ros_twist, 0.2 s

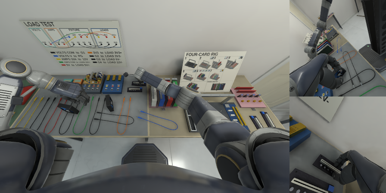R 646 33 20, -1 0 -100, 100 -8 -1, 18, tips 15 30 125, 24 63 125, 6 63 126, -10 40 66, -21 39 60. L 347 329 208, 0 -1 -100, 0 100 -1, 23, tips 15 -28 124, 24 -65 125, 6 -66 125, -10 -40 66, -21 -39 60. Base. Head 0 57. Camera 103 2 647, 54 0 -84, 0 -100 0

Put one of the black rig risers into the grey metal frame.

right_twist: {linear: {x: 0.000, y: 0.000, z: 0.000}, angular: {x: 0.00, y: 0.00, z: 0.00}}
right_gripper: {position: 0.009}
right_thumb: {thumb_x: 0.000, thumb_y: 0.010, thumb_z: 0.000}
right_index: {index_x: 0.000, index_y: -0.011, index_z: 0.000}
right_middle: {middle_x: 0.000, middle_y: -0.015, middle_z: 0.001}
right_ring: {ring_x: 0.000, ring_y: 0.000, ring_z: 0.000}
right_little: {little_x: 0.000, little_y: 0.000, little_z: 0.000}
left_twist: {linear: {x: 0.000, y: 0.000, z: 0.000}, angular: {x: 0.00, y: 0.00, z: 0.00}}
left_gripper: {position: 0.023}
left_thumb: {thumb_x: 0.000, thumb_y: 0.000, thumb_z: 0.000}
left_index: {index_x: 0.000, index_y: 0.000, index_z: 0.000}
left_middle: {middle_x: 0.000, middle_y: 0.000, middle_z: 0.000}
left_ring: {ring_x: 0.000, ring_y: 0.000, ring_z: 0.000}
left_little: {little_x: 0.000, little_y: 0.000, little_z: 0.000}
cmd_vel: {linear: {x: 0.000, y: 0.000}, angular: {z: 0.00}}
head: {pan: 0.00, tilt: 0.00}
